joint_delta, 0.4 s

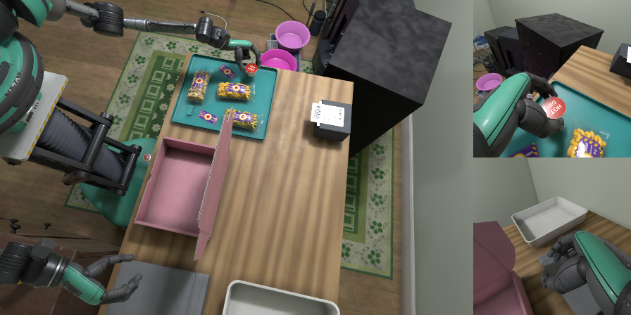R joints -10 27 22 133 27 -69 69, 460 -338 1044, 54 46 -71, 66 -76 1, 34, tips 15 22 125, 21 71 125, 4 71 125, -12 72 122, -28 74 109. L joints 17 33 -3 81 24 -43 64, 613 403 893, 49 -41 -77, -64 -77 -1, 38, tips 15 -21 124, 23 -74 126, 6 -73 125, -10 -41 57, -21 -41 52. Torso joints 334. Base. Camera 679 -238 1703, -5 32 -95, 98 21 2

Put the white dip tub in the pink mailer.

R500500500500500500500501t500500500i500500500m500500500r500500500l500500500 L511510513585492407526486t501490498i500505499m500506499r499497498l500500500 B500500500
